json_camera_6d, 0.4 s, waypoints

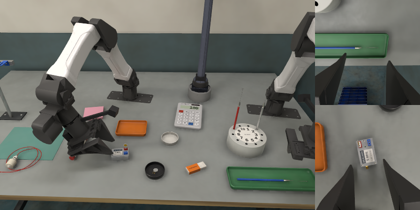R -147 126 767, 45 73 52, 7 55 -83, 56. L 397 125 661, 3 81 59, 97 12 -21, 75. Camera 589, -1 -82 -57
{"right": {"position": [-0.147, 0.126, 0.767], "rotation": [0.889, -0.414, -0.196, 0.071, 0.548, -0.833], "gripper": 0.056}, "left": {"position": [0.397, 0.125, 0.661], "rotation": [0.237, -0.576, 0.782, 0.971, 0.118, -0.207], "gripper": 0.075}}

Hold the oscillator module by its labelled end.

{"right": {"position": [-0.138, 0.152, 0.784], "rotation": [0.882, -0.426, -0.199, 0.072, 0.541, -0.838], "gripper": 0.055}, "left": {"position": [0.397, 0.125, 0.661], "rotation": [0.237, -0.576, 0.782, 0.971, 0.118, -0.207], "gripper": 0.075}}
